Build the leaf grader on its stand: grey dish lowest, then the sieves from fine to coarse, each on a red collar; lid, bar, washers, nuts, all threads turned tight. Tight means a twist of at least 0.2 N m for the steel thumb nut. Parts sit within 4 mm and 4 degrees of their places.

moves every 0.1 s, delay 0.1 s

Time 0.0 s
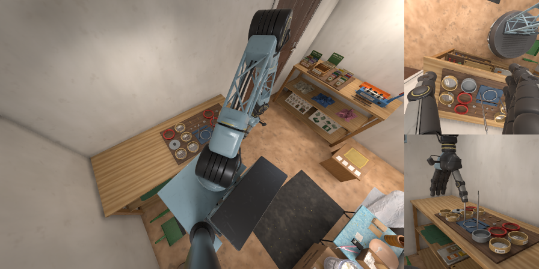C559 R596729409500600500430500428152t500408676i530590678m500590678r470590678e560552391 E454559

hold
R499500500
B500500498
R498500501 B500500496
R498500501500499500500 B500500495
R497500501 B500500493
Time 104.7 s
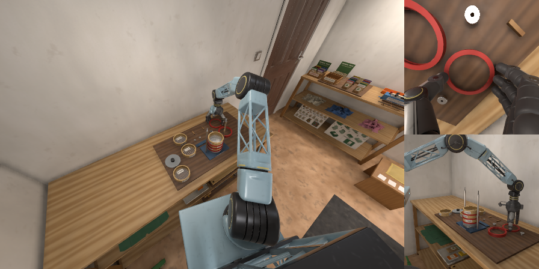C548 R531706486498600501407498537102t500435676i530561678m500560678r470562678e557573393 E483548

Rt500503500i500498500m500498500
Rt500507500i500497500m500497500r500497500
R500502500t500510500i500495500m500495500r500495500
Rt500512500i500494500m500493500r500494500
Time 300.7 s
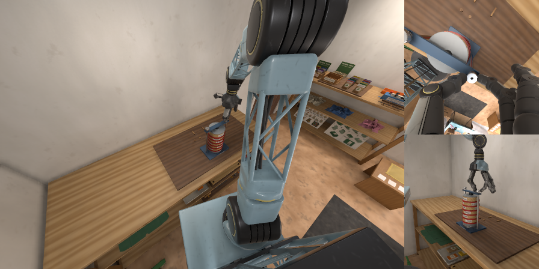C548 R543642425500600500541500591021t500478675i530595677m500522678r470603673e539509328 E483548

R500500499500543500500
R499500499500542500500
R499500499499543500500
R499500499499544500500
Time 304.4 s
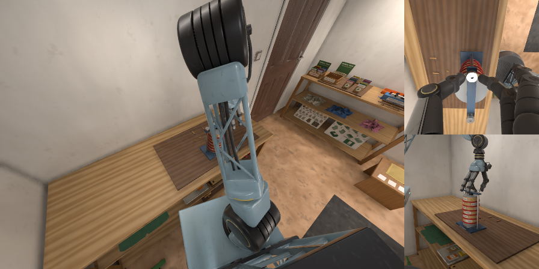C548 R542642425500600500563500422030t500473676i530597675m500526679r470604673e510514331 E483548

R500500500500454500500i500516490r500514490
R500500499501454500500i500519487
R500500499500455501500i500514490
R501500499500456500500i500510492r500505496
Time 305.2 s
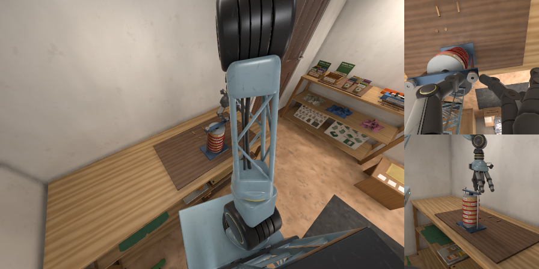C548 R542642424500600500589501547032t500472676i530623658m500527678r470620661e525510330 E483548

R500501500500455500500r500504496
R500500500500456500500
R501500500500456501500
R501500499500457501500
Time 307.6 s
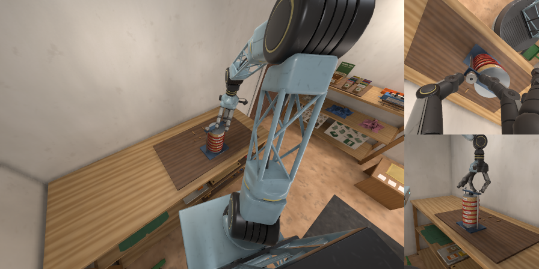C548 R542643425500600500463500407032t500472676i530624657m500526678r470625657e549509330 E483548

R500500500500489500500
R500500500500492500500
R500501500500492500500e510501501
R500501499500492500500e519502501
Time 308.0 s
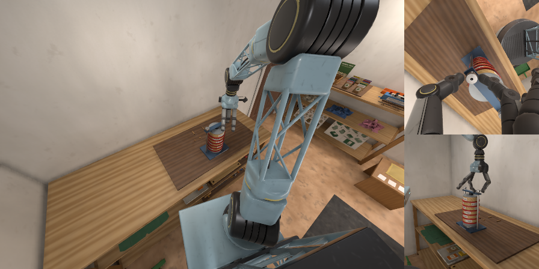C548 R542643425500600500495500400032t500472676i530624657m500526678r470625657e551509330 E483548

R501501500500493501500e524503501
R500500500500493501500e525504501
R500499500500494500500
hold
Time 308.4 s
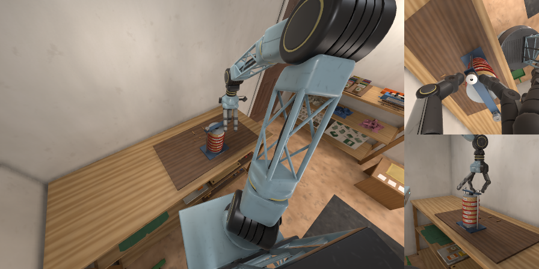C548 R542643425500600500507500400032t500472676i530624657m500526678r470625657e560511330 E483548

hold
hold
hold
hold
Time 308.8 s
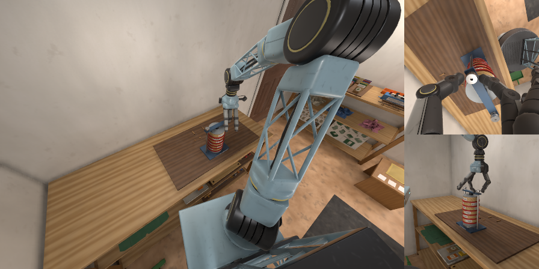C548 R542643425500600500509500400032t500472676i530624657m500526678r470625657e561511330 E483548

hold
R500501500
hold
hold
hold
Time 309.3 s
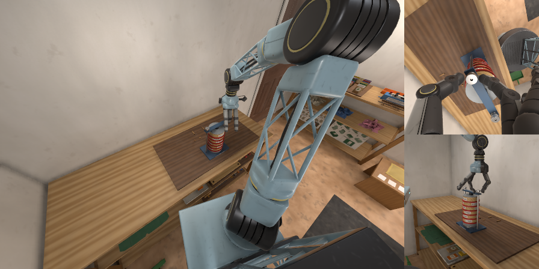C548 R542644425500600500509500400032t500472676i530624657m500526678r470625657e561511330 E483548

R500500500500503500500t500502500m500497500
R500500500500506500500t500505500m500494500
R500500500500507500500
R501500500500507500500t500505500m500494500
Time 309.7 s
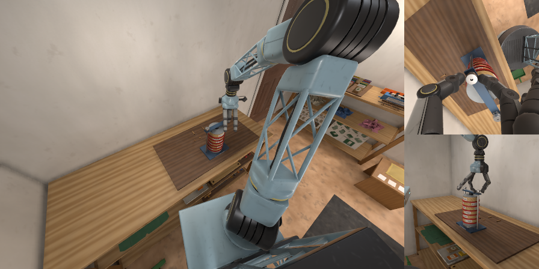C548 R542644425500600500504500400026t500474676i530624657m500523679r470625657e561511330 E483548

R501500500500508500500t500501500m500498499
R500500500500509500500t500505498i500498502m500490496r500497502
R500500500500512500500t500509497i500495504m500484494r500493506
R500500500500517500500t500506498i500493506m500488496r500493506
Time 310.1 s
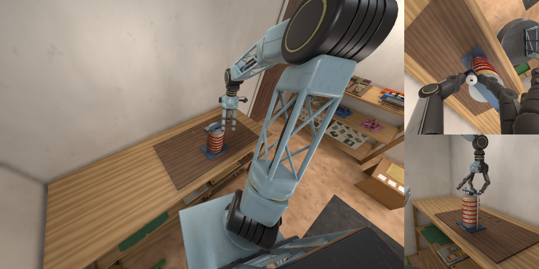C548 R542644425500600500493500400024t500475676i530624657m500522679r470624657e560511330 E483548

R499499500500526500500t500507497i500492506m500486495r500492506
R499500500500495500500t500508497i500492506m500485494r500492506
Ri500492506r500492506
Ri500492505m500488496r500492505
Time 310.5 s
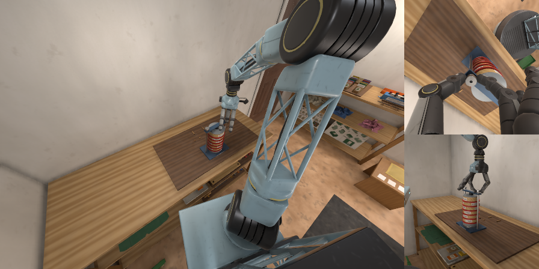C548 R543644425500600499484499401021t500476675i530614665m500520677r470614666e559510330 E483548

Ri500492505r500492505
Ri500492505m500489496r500492505
R498500500500498500500t500505498i500496502m500492497r500497502
R497499500500495500500t500501500i500502499m500498500r500502499
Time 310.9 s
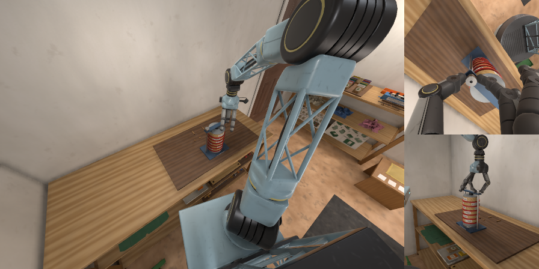C548 R543644425500600499485499401021t500476675i530606670m500520678r470606671e559510330 E483548

R497498501500492501500t500499500i500505497m500501500r500505497
R497498500500490501500
R498499500501489500500t500499499m500500499
R498499500501489500500m500500499
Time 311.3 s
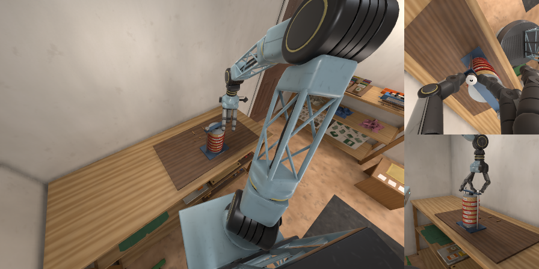C548 R542643425500600500497499400025t500474676i530609669m500522678r470608669e560511330 E483548

R499499500500490500500t500497500m500502500e509502500
R500500500500490500500m500503500e517504501
R500500500500490501500m500502500e524505502
R500499500500491501500t500499500i500505497m500502500r500505497e528507502
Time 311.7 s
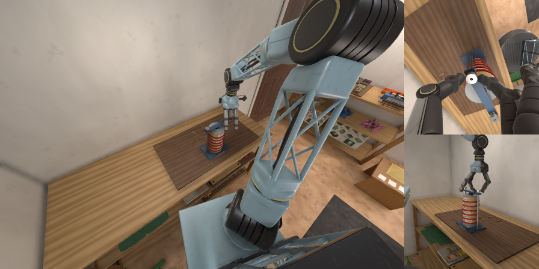C548 R542643425500600500513500401029t500472675i530609668m500524678r470609669e564511330 E483548

R500500500500491500500i500510493m500502500r500510493e530509503
R500501500500490500500i500511492r500512491e531511504
R499501500500490500500i500510493r500509492e532512504
R500501500500490500500i500507495r500507494e532514505
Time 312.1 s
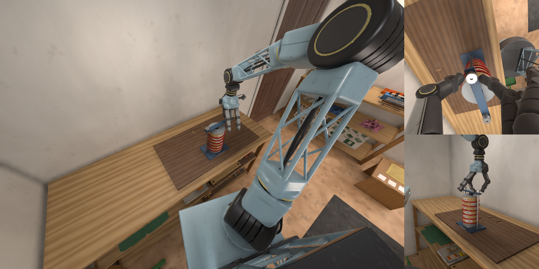C548 R542643425500600500528500404031t500472675i530619662m500526678r470619662e576515331 E483548

R500500500500492500500e528513504
R500500500500495501500i500501499
Ri500501499r500501499
R499500500500500500500
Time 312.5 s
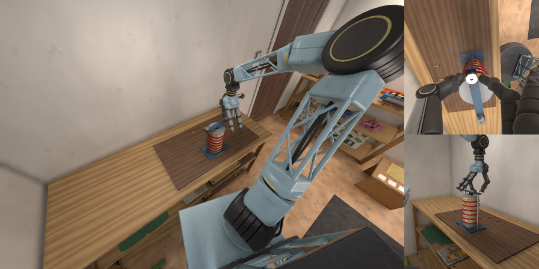C548 R542643425499600500537500407031t500472675i530623659m500526678r470624657e587520333 E483548

Ri500503497
R500500500500501500500t500501500i500502498m500498500
R500500499500504500500t500505500m500495500e503501501
R500500499500506500500t500508500m500491500e506503501
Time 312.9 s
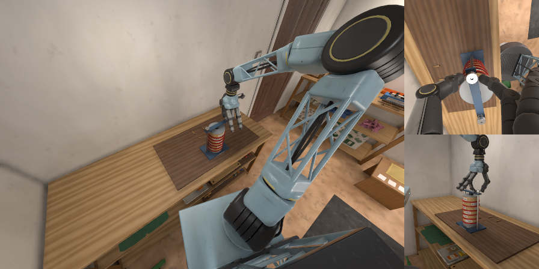C548 R542643425500600500536500407030t500472675i530622659m500526678r470625657e587520333 E483548

R500500500500507500500t500501500m500499500
R500500500500507500500t500507498i500501499m500489496r500497503e504502501
R500500500500507500500t500516493i500498502m500474488r500493506
R501501501500508500500t500526489i500494505m500462480
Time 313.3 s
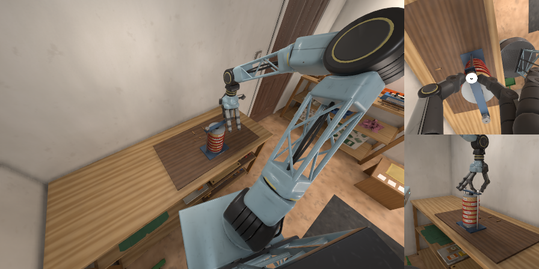C548 R542643425500600500526500403022t500476675i530621660m500521677r470624658e589521333 E483548

R500500501500509500500i500492506r500492506
R500499500500510500500t500525489i500491506m500463481r500492506
R501499500500513500500i500494504r500492506
R501499500500516500500i500498501r500492505
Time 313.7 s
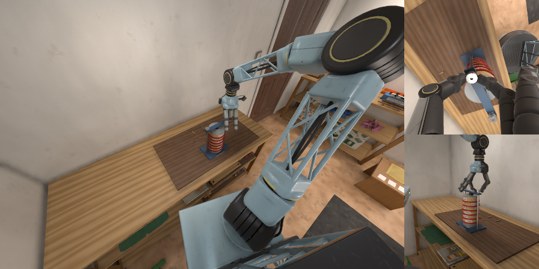C548 R541643425499600500512500401019t500477675i530608670m500520677r470614666e587520333 E483548

R501499500500518500500r500492505
R501499500500518500500i500503498r500492505
R501499500500517500500r500492505
R501499499500517500500
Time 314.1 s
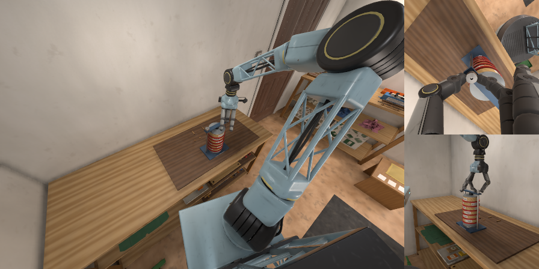C548 R541643425499600500486500401019t500477675i530603673m500520677r470605672e584518333 E483548

R502499499500518500500
R501499499500518499500e485494497
R501499499500518499500
R501499499500518500500
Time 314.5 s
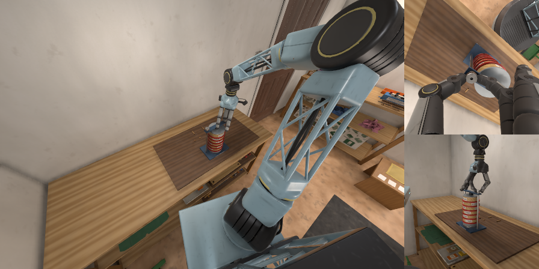C548 R541643425500600500461500408019t500477675i530604673m500520677r470600674e579516332 E483548

R502499499500517500500
R502499499500517500500
R501499499500518500500
R502499498500518500500
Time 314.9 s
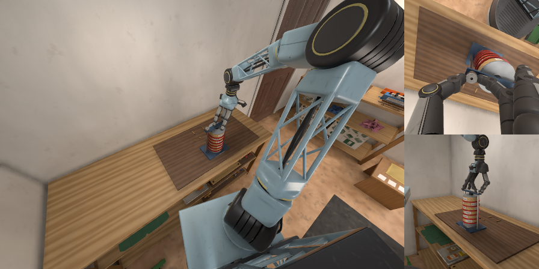C548 R542643425499600500438500422019t500477675i530604673m500520677r470600675e575515331 E483548

R502499498500518500500
R501499498500518499500
R501499498499517499500
R501499498499517500500
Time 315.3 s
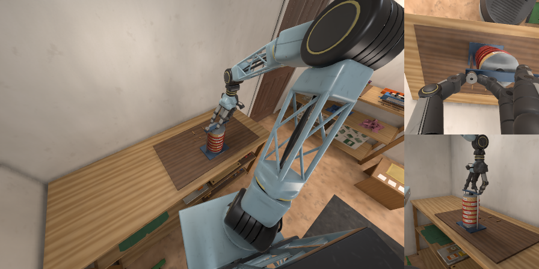C548 R542643425500600501419500441019t500477675i530604673m500520677r470600675e572513331 E483548

R501499497500518500500
R501499497500518500500
R501499498500518500500
R501499497500518500500
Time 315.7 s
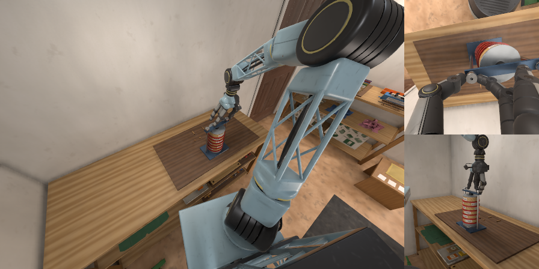C548 R542643425499600500407499464019t500477675i530604673m500520677r470600675e569513331 E483548

R501499497500517500500
R501499497499517500500
R500499497499518500500
R500499497500518499500
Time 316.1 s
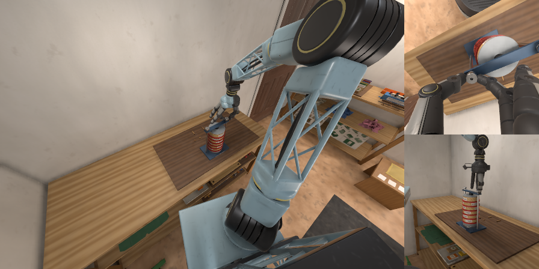C548 R542643425499600500401499489019t500477675i530604673m500520677r470600675e566512330 E483548

R500499497500518499500
R500499497499517500500
R500499497499517500500
R500499497500518500500
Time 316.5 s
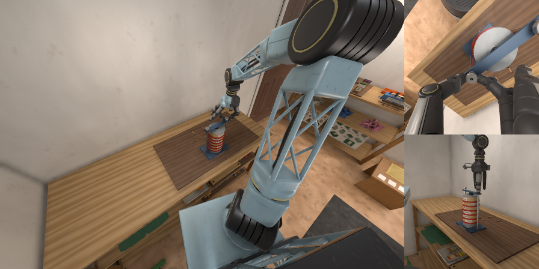C548 R542643425499600500401499513019t500477675i530604673m500520677r470600675e564511330 E483548

R500499497500518500500
R500499497500517500500
R500499497499517500500
R499499497499517500500
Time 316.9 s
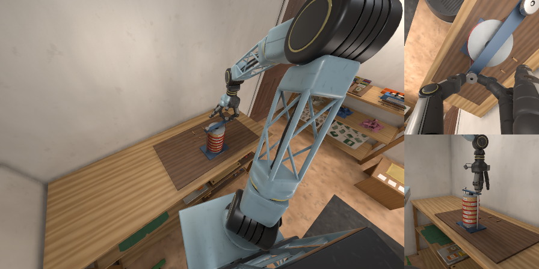C548 R543643425499600501409499541019t500477675i530605673m500520677r470600675e561511330 E483548

R499499497500515500500
R499499497500510500500
R499499497500505500500
hold
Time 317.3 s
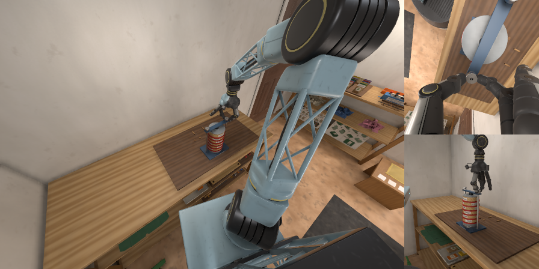C548 R543643425499600501418499557019t500477675i530605672m500520677r470600675e559510330 E483548

hold
R500499499500500500500
hold
hold
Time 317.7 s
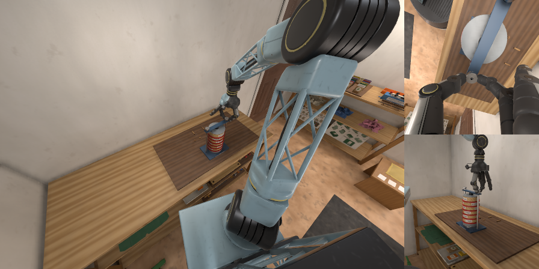C548 R543643425499600501419499558019t500477675i530605672m500520677r470600675e559510330 E483548

hold
R500500500
hold
hold
hold
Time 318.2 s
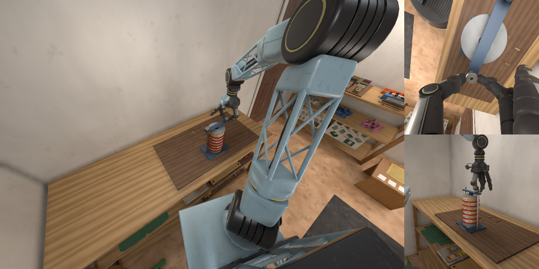C548 R543643426499600501419499558019t500477675i530605672m500520677r470600675e559510330 E483548

R499499498499492500500t500521491i500503498m500468485r500499500
R499498497499483499500t500509497i500501499m500486495
R499498497500474499500t500499500i500501500m500499500r500501500
R499497497500466500500i500501500m500500499r500501500
